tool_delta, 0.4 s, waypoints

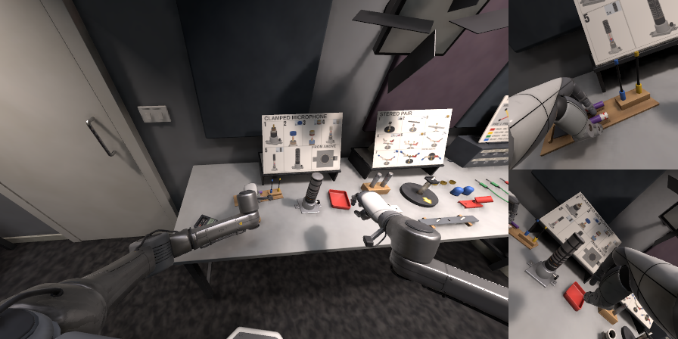R 379 526 387, 13 88 46, -14 -45 88, 7, tips 16 34 135, 17 66 135, 6 47 81, -11 44 72. L 18 684 568, 26 94 24, 21 19 -96, 11, tips 15 -31 134, 16 -69 136, 7 -47 81, -11 -44 71. Base. Camera 708, 0 66 75, 100 0 0

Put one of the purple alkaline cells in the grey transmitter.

R500500500500500500501t500500500i500501500m500500500r500500499 L499500501500500500494t500499500i501510500m500500500r500500500 B500500500
